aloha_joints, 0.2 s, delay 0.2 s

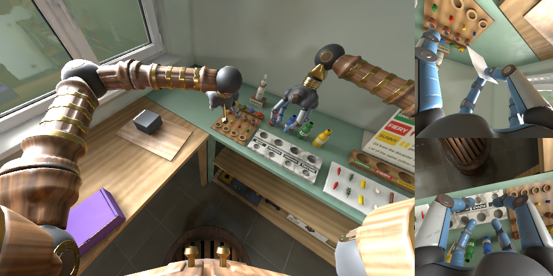R joints 67 87 -85 104 108 -97 43, 590 -349 1045, -23 26 -94, 97 -3 -24, 62, tips 0 -41 179, 41 0 179, 0 41 179, -41 0 179. L joints 20 91 -90 115 50 -94 55, 708 -62 1091, 66 1 -75, -58 65 -50, 0, tips 0 15 178, 123 0 174, 0 -2 176, -122 0 174. Torso joints 321. Base. Head 0 52. Camera 113 -4 1558, 61 0 -79, 0 -100 0
[0.343, 1.596, -1.571, 2.013, 0.869, -1.639, 0.952, 0.00, 0.000, 0.015, 0.178, 0.123, 0.000, 0.174, 0.000, -0.002, 0.176, -0.122, 0.000, 0.174, 1.162, 1.514, -1.486, 1.816, 1.884, -1.685, 0.748, 0.32, 0.000, -0.041, 0.179, 0.041, 0.000, 0.179, 0.000, 0.041, 0.179, -0.041, 0.000, 0.179, 0.321, 0.000, 0.000, 0.000, -0.001, 0.907]

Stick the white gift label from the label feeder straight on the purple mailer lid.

[0.344, 1.595, -1.571, 2.013, 0.869, -1.638, 0.951, 0.00, 0.000, 0.012, 0.176, 0.123, 0.000, 0.173, 0.000, 0.001, 0.174, -0.123, 0.000, 0.174, 1.162, 1.515, -1.486, 1.816, 1.884, -1.686, 0.748, 0.32, 0.000, -0.041, 0.179, 0.041, 0.000, 0.179, 0.000, 0.041, 0.178, -0.041, 0.000, 0.179, 0.321, -0.014, -0.010, 0.112, -0.003, 0.907]
